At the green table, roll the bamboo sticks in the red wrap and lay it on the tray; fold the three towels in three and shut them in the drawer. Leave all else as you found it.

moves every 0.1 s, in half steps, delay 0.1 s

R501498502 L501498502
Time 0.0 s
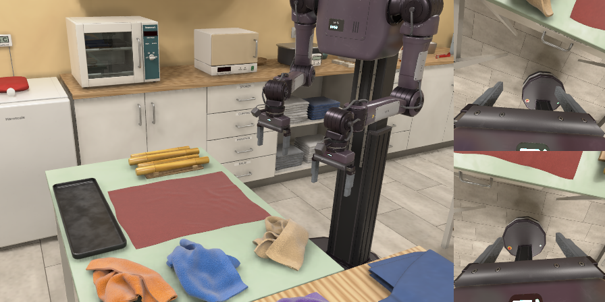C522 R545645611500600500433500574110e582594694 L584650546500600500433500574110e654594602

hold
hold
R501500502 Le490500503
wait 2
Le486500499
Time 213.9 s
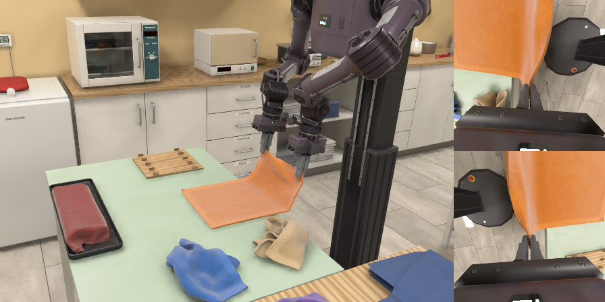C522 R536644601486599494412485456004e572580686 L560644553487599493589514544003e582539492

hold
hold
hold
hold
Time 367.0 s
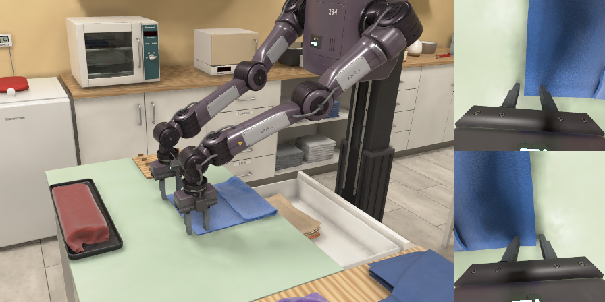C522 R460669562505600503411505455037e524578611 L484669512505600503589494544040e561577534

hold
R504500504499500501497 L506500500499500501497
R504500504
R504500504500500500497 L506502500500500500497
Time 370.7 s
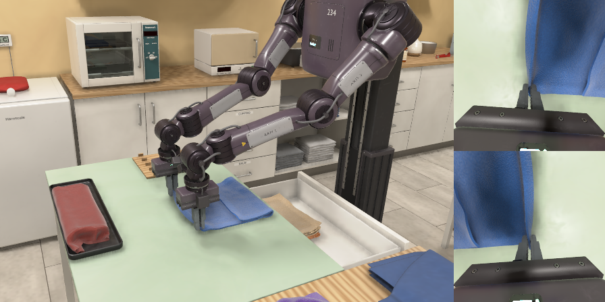C522 R461665563505600503411505455005e529584614 L486665513504600503590495544004e568585537

R540444522499500499500 L539444520
R546450524 L547452523
R552456527 L552456527
R553456528 L553454528
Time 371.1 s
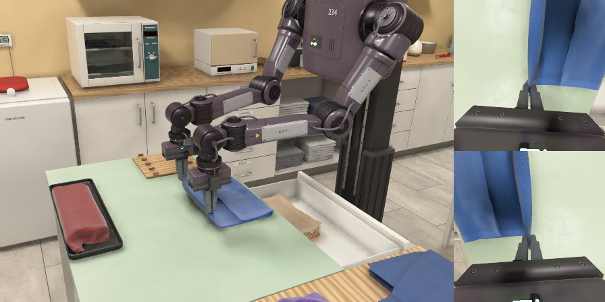C522 R470653567504600502411505455005e539593623 L494654517504600502590496544004e580593539

R555468530 L556466528
R557486530501500499500 L556486528500500497500
R557498530503500497500 L556500528501500496500
R556500528 L556502528
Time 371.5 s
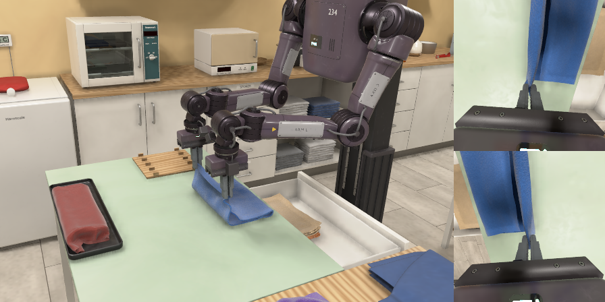C522 R482646574505600502411505455005e547599632 L506647523504600502589495544004e592599541

R554510527501500496500 L556510528503500497500
R554524527501500496500 L554524527501500496500e540510505
R552532527501500496500e528508526 L552532527501500496500e537508505
R550534526501500496500 L550534526501500496500
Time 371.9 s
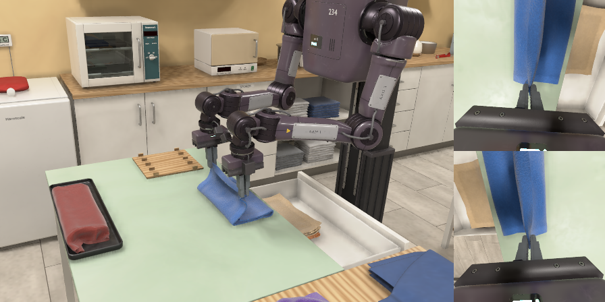C522 R494649580507600503411508455005e555602640 L518650529507600504589492544004e603602543

R552548527503500494500 L552548527503500494500
R555566530505500491500 L554566527504500493500
R539554520 L540554519503500494500
R516522507 L516522509
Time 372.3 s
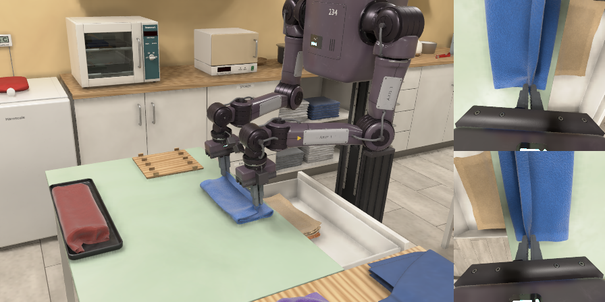C522 R505660585512599506411513456005e563603645 L529661535511599506589487544004e612603546

hold
hold
R501498501
R501498501500500500535 L503498500500500500536
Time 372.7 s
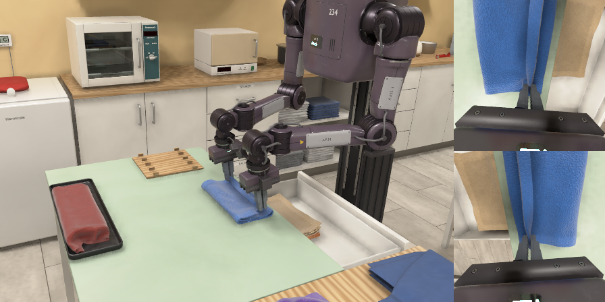C522 R507663586512599506411514456005e564603645 L531664536512599506589486544004e613603547

hold
hold
hold
hold
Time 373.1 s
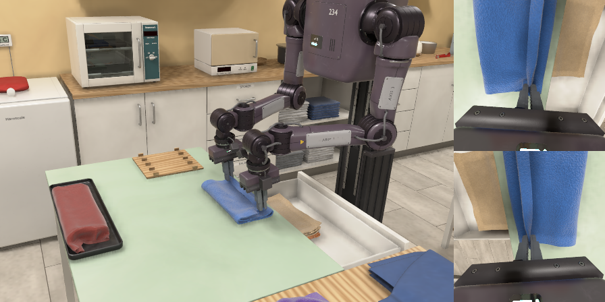C522 R507663586512599506411514456005e564603645 L531663536512599506589486544004e613603547

hold
hold
hold
hold
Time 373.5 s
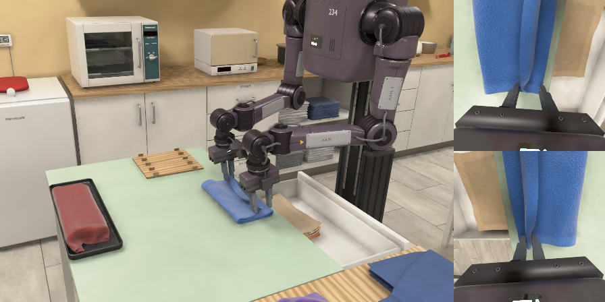C522 R507663586512599506411514456018e564603645 L531664536512599506589486544040e613603547

hold
hold
hold
R503500500
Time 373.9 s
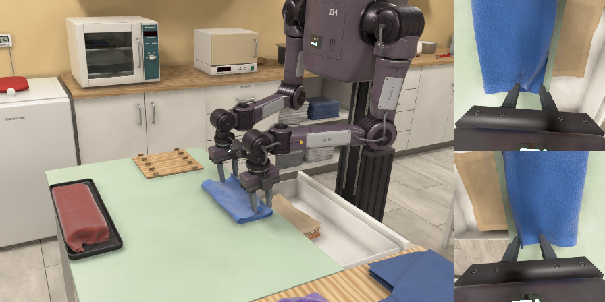C522 R507663586512599506411514456040e564603645 L531663536512599506589486544040e613603547

L501500499
hold
R510498504 L510498504
R521496509 L520496511
R527496515 L529496513
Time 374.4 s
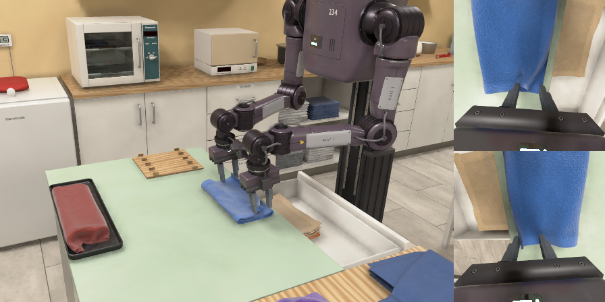C522 R507663586512599506411514456040e565603646 L532663536512599506589486544040e614603547

R529494516 L530496515
R529496513 L530496515
R527496512 L529496513
R520498511 L520498511
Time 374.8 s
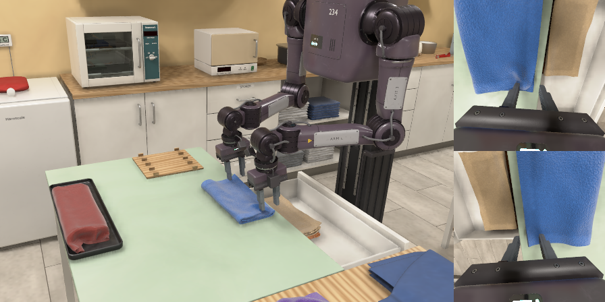C522 R513662589512599506411514456040e569603650 L538663539512599506589486544040e620603547

hold
R504500501
hold
hold
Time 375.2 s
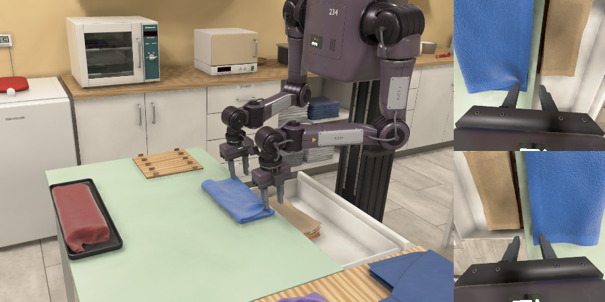C522 R516662591512599506411514456040e570603652 L540663541512599506589486544040e622603548

L503498500
hold
R504498501
hold
hold
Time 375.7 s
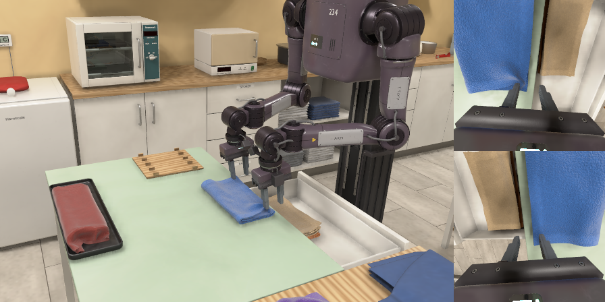C522 R516662591512599506411514456040e570603652 L540662540512599506589486544040e623603548

R500498500 L500498500
R496492496 L500492497
R493486490 L498484493
R493486487 L495480490
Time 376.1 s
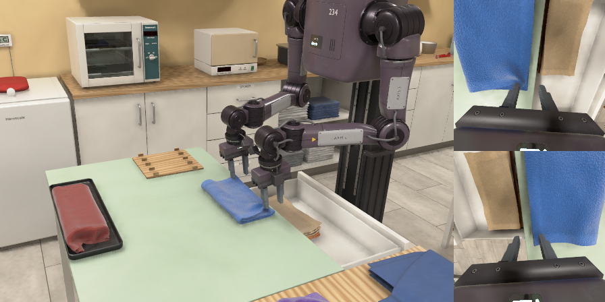C522 R515661590512599506411514456040e570603652 L540661540513599506589486544040e622603547

R494488489 L494480492
R497490494 L498488496
hold
hold
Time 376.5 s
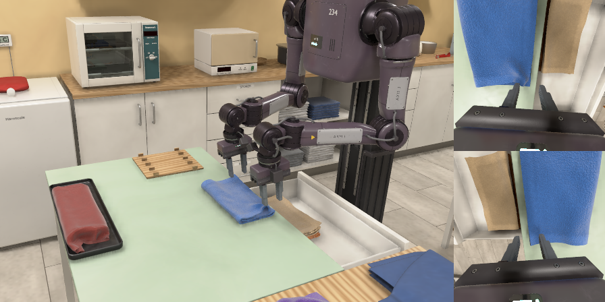C522 R514659588512599506412514456040e568603651 L539658538512599506589486544040e621603546

L501498501
hold
L491496497
L482494496
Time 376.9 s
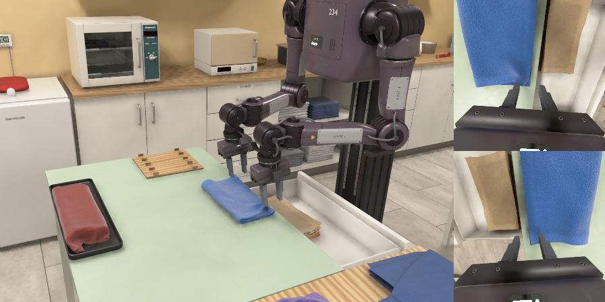C522 R514659588512599506411514456040e568603651 L539658538513599506589486544040e621603546

L477492495
L482494496
L491496497
hold
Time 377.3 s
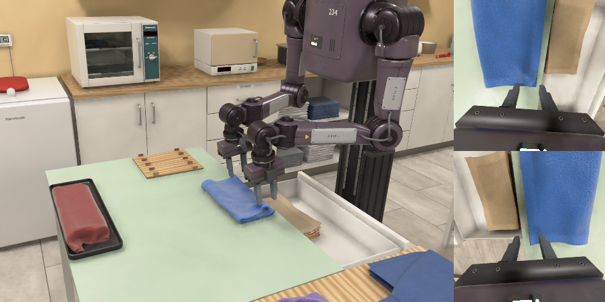C522 R514659588512599506411514456040e568603651 L534657537513599506589486544040e617603546

L501498501
hold
hold
hold
L503512500
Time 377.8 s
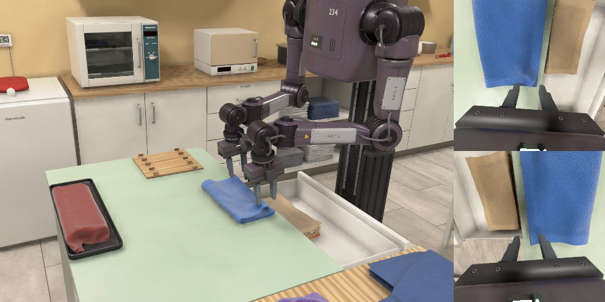C522 R514659588512599506411514456040e568603651 L534657537512599506589486544040e616603546

L503526500
L504530501
L504526501
L504516501
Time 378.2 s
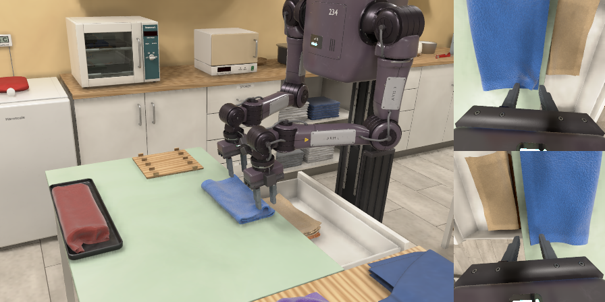C522 R514659588512599506411514456040e568603651 L534662537513599506589486544040e616603547

hold
hold
hold
L501500499500500500497
L500500500500500500496
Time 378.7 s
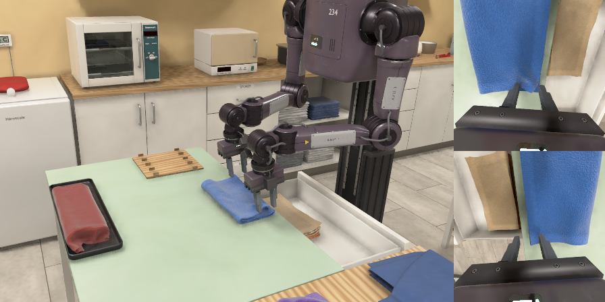C522 R514659588512599506411514456040e568603651 L535664537513599506589486544040e617603548

L501498501
hold
L503498500500500500497
hold
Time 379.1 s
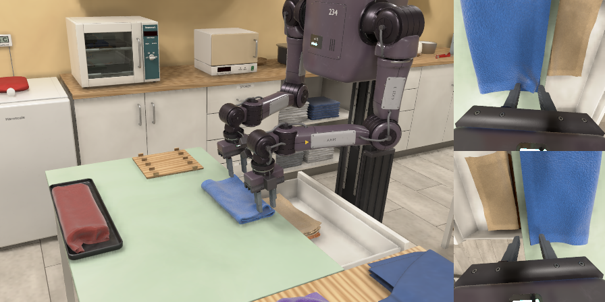C522 R514659588512599506411514456040e568603651 L535664537513599506589486544033e617603548

L501500501500500500497
hold
L501498501500500500497
hold
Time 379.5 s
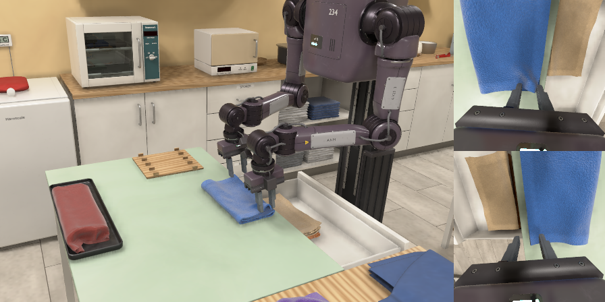C522 R514659588512599506411514456040e568603651 L535664537513599506589486544027e617603548

L500498500500500500497
hold
L501500501500500500497
hold
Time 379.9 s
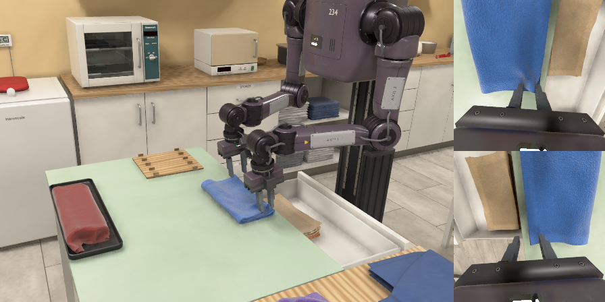C522 R514659588512599506411514456040e568603651 L535664537513599506589486544021e616603548

L503500500501500501497
L503498500
L501498501499500501497
hold
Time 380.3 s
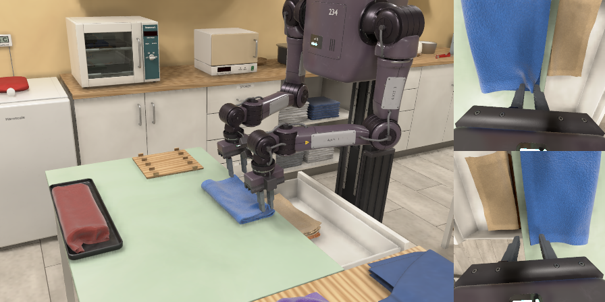C522 R514659588512599506411514456040e568603651 L535664537512599507589486544015e617603548

L501498501500500500497
hold
L500498500500500500497
hold
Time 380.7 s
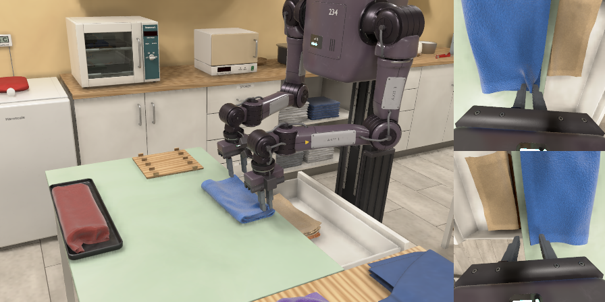C522 R514659588512599506411514456040e568603651 L535664537512599506589486544009e617603548

L503500500500500500497
hold
hold
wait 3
L497482497
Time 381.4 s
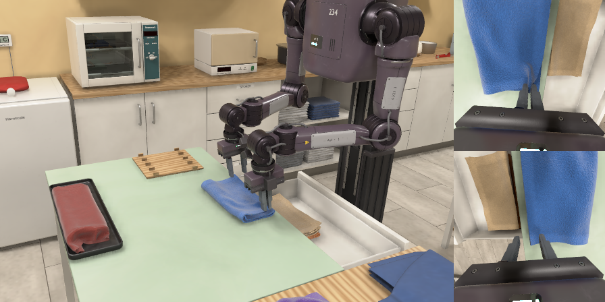C522 R514659588512599506411514456040e568603651 L535664537512599506589486544005e617603548

L494466494
L493462493
L494466492
L497476494
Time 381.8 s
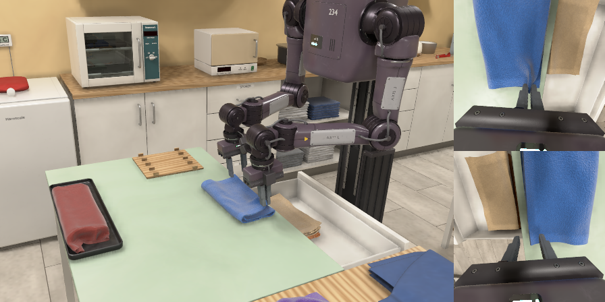C522 R514659588512599506411514456040e568603651 L533658536512599506589486544005e616603546

hold
hold
hold
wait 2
L502500504
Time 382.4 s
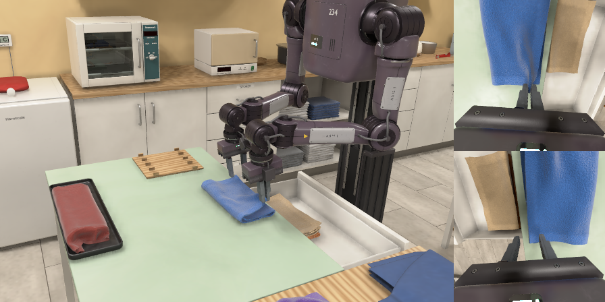C522 R514659588512599506411514456040e568603651 L533655535512599506589486544005e615603546

hold
hold
hold
L503498500500500500535
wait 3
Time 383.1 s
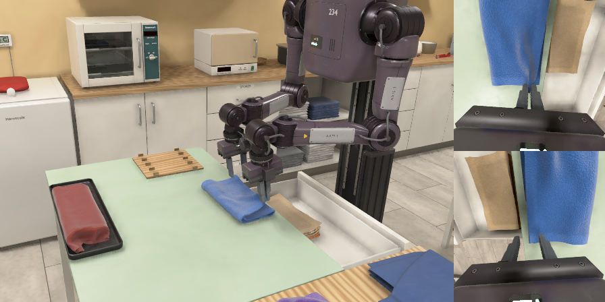C522 R514659588512599506411514456040e568603651 L533656535512599507589486544005e615603546

hold
hold
hold
hold
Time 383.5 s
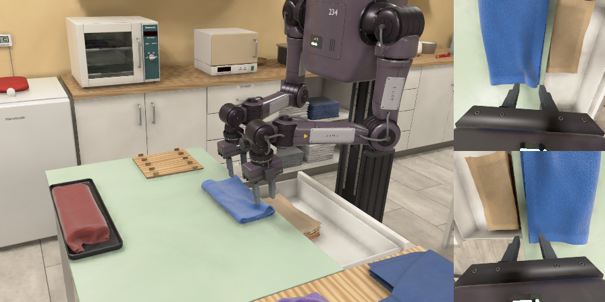C522 R514659588512599506411514456040e568603651 L533656535512599506589486544040e615603546

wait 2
R494506497 L500512506497500506494
R487512490 L499526510495500509500
R486512489 L499532513495500509500
R486512492 L499530513496500510500
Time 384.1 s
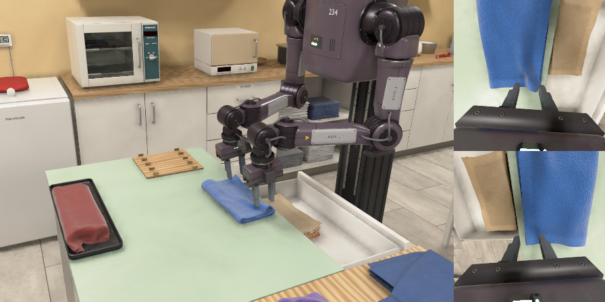C522 R512661587513599506411514456040e567603649 L533659537508600504589491544038e617603546

R491514495 L500524508497500509500
R499514499 L502520504
R500514500 L501518501499500501500
R500514500 L503516500497500503500
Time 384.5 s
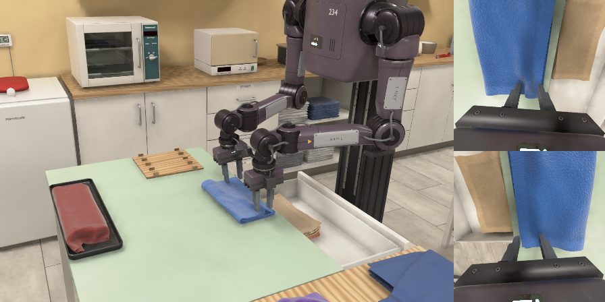C522 R511664586513599506411514456040e566603646 L532665538504600502590495544034e619603548

R500508500 L503510500
hold
hold
L501500501500500500511
hold
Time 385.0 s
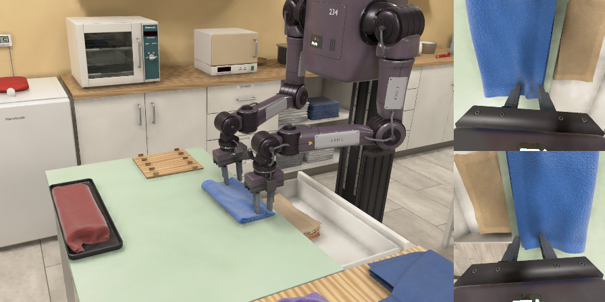C522 R510666585512599506411514456039e566603646 L532667538503600501590497544034e620603548

hold
hold
hold
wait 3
R507500504 L506500503
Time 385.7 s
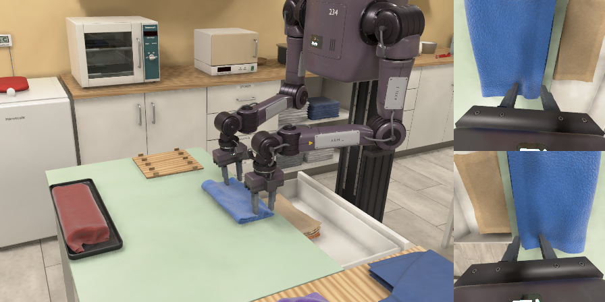C522 R510666585512599506411514456039e566603646 L532667538503600501590497544045e620603548

R517500511 L516500509
R526502516 L524500515
R530500518 L530500518
R530500518 L529500516
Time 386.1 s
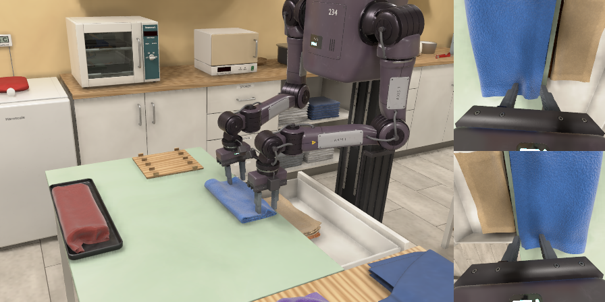C522 R514666588512599506411514456040e569603648 L536666540502600501590497544045e623603548

R527500518 L529502516
R526500516 L527502515
R526502516 L527500515
R524494512499500501500 L523492514
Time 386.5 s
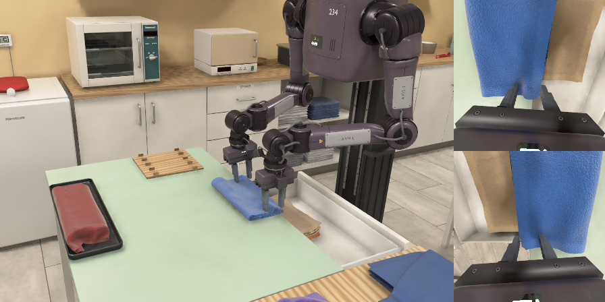C522 R520666591512599506411514456040e573603653 L541667543502600501590497544045e628602548

R516478507499500504500 L514476511
R513468504496500510500 L512464514
R517464505491500519500 L519462521499500504500
R518472504491500519500 L519472521497500506500
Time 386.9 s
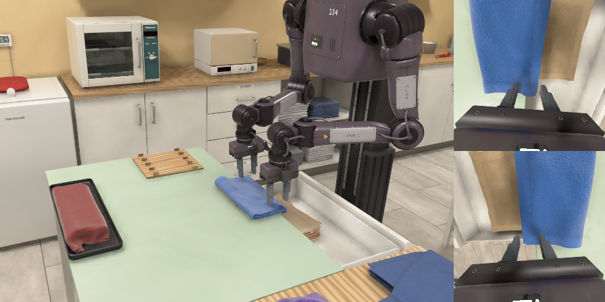C522 R523661593506600503411507455040e575602659 L544661546502600501590498544045e632602546

R511486503 L512486511
R503496500
hold
hold
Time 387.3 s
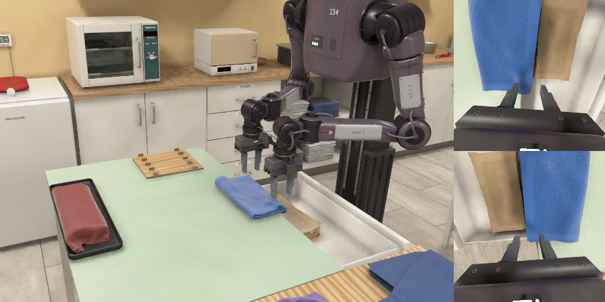C522 R525658593500600500411500455040e576601666 L547658548500600500590500544045e636601544

hold
hold
L504498501
hold
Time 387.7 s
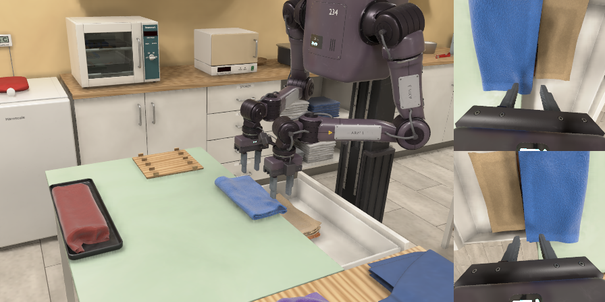C522 R525658593500600500411500455040e576601666 L547658548500600500590500544045e636601544

hold
L501500501
hold
R503500503499500501525 L503500503500500503520
R510502504493500513500 L509500505493500513500
R517502505488500524500 L514502508486500523500
